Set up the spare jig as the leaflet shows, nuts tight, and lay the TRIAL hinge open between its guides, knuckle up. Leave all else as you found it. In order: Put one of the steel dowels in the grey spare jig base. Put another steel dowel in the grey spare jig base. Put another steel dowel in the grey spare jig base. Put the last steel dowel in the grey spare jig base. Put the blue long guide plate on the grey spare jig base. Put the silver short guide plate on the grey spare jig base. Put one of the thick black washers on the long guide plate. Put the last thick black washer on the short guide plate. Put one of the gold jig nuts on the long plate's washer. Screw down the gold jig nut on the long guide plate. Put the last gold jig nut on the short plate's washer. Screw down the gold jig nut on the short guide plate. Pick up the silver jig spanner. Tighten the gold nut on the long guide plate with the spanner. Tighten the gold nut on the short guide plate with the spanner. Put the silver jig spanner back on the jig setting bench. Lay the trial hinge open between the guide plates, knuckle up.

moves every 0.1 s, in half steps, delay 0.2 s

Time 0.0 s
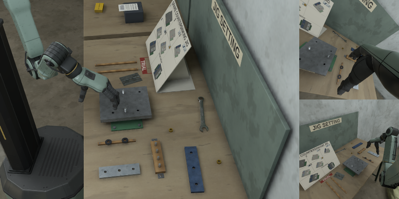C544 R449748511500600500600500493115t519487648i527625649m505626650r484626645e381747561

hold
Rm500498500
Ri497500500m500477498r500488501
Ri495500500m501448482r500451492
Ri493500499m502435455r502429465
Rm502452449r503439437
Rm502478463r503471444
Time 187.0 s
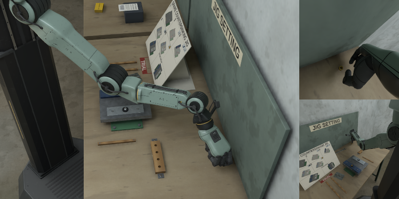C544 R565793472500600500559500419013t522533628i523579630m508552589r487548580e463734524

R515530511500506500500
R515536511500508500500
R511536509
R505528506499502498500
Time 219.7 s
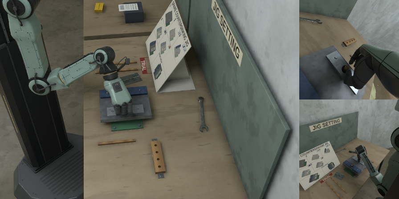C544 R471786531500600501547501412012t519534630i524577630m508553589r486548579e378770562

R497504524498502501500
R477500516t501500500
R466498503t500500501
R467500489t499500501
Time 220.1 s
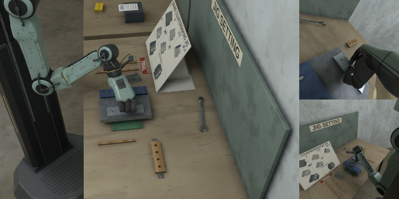C544 R474786536500600500546500411010t523536628i524577630m508553589r486548579e380770562

R474504478i500494498
R487502475i500494499
R497500481
R500500494500500500500i500499500
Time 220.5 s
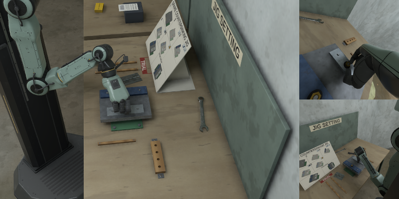C544 R467786533500600500546500411010t522536629i523578630m508553589r486548579e374770562

Ri500501500
hold
R500496500
R503480500
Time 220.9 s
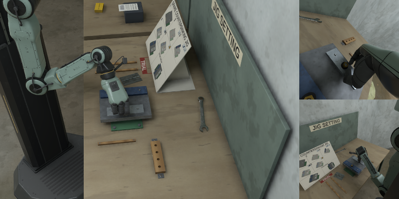C544 R467786532500600500546500411009t522536629i523576630m508553589r486548579e374770562

R513464500500498500500t500499500i500501500
R545470501500486500500
R579488504500472500500t500498500i499502500
R596504506499468498500
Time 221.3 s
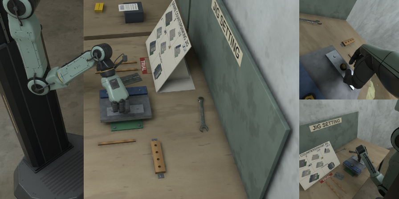C544 R470781532500600500548500412010t522536629i524577630m508553589r486548579e381770562

R599512506499468498500i500501500
R599514506500466497500t500499500
R599512506499466496500t500498500i500501500
R602514506499466496500
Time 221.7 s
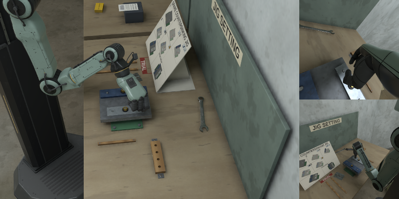C544 R491782533500600500568500427012t522534629i523579631m508553589r486548579e396769560

R602514506499468496500
R600514504500468494500
R599514506500466494500
R599514506499466496500
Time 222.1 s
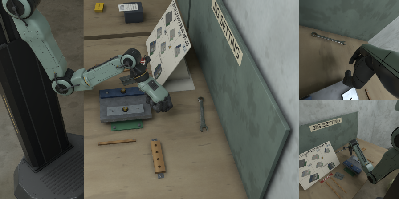C544 R513785534501600499584499446015t522532629i523580631m508553589r486548579e410766557

R600514504499468496500
R600514504499468496500
R599514506500466494500
R596514506500468494500
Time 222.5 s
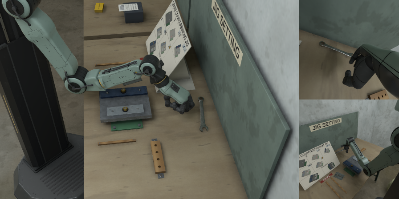C544 R533788535502600499594498466015t522532629i523580631m508553589r486548579e422761555

R588514505499472496500
R561518504499480496500
R531522503500490497500
R511514501500496497500
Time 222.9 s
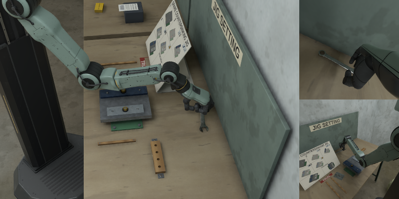C544 R556792536504600499600496492015t522532629i523580631m508553589r486548579e441750550

hold
hold
hold
hold
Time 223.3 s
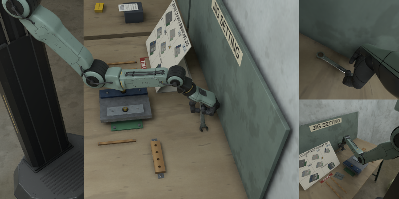C544 R559794537505600499600495495015t522532629i523580631m508553589r486548579e442749550

hold
R497514500
R495528497502498499500
R495534497
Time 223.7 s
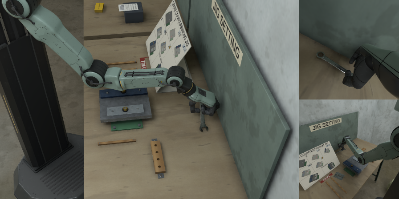C544 R559794537505600499600495495015t522532629i523580631m508553589r486548579e442749550

R499530498
R500524500
R500516500t500502500i500498500
R500510500t500501500i500499500
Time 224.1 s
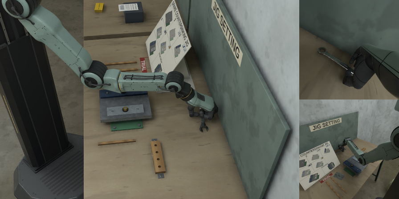C544 R558802536505600500600495496015t522532629i523580631m508553589r486548579e440750550

Rt501504499i501496498m500500498r500500499
R500506500t501508498i501493497m500499496r500500496
hold
Rt501507498i501494498m500500496r500500496
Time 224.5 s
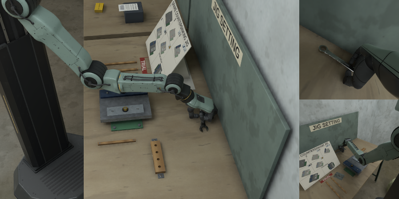C544 R558803536505600500600495496013t522533628i523578630m508553589r486548579e440750550

Rt500503500i500497500m500500496r500500497
Rt500500501i500500501m500500496r500500497
Rm500500497r500501497
Rt500501500i500498500m500501499r500501499
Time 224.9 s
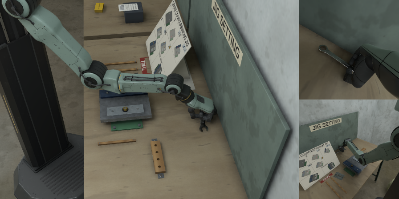C544 R558803536505600500600495496003t523540626i524573629m508552583r487548574e440750550

Rm500501501
Rt500501501r500500501
Rt500502501i500498500r500500501
Rm500500501r500500501
Rt500502500r500500501
Ri500497500
